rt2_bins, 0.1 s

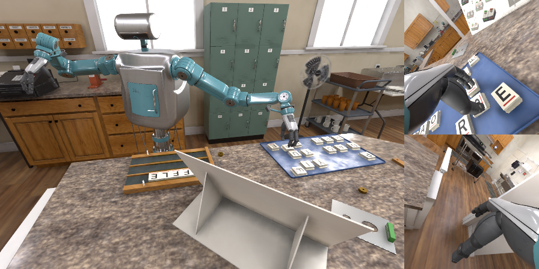R 421 -342 314, 0 0 -100, 100 0 0, 96, tips 15 -12 123, 21 106 124, 4 106 125. L 65 800 55, 2 1 -100, -85 -53 -2, 49, tips 15 -15 125, 21 -79 125, 4 -79 125. Base. Camera 979 694 542, -82 -32 -48, -36 93 -1

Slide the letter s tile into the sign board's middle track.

0 128 128 128 128 128 128 0 128 128 128 128 128 128 128 128 128 126 130 128 127 127 125 124 128 128 128 128 128 128 128 128 128 128 128 128
